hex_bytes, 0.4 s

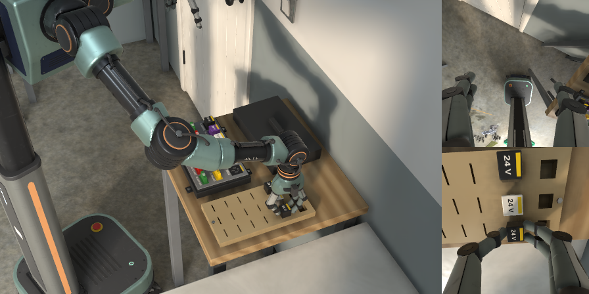R 186 1219 974, 2 100 1, 93 -3 37, 25, tips 0 -22 146, 12 20 147, -12 21 147. L -117 1048 1676, 0 100 0, 68 0 -73, 126, tips 0 75 145, 12 -74 147, -12 -74 147. Base. Camera 1243, 1 71 70, 100 -1 0

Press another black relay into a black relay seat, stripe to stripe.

81C7FF660800800800F35800A4369180063C70D80064971A800800800800800800000800800800800800800800800800800800800
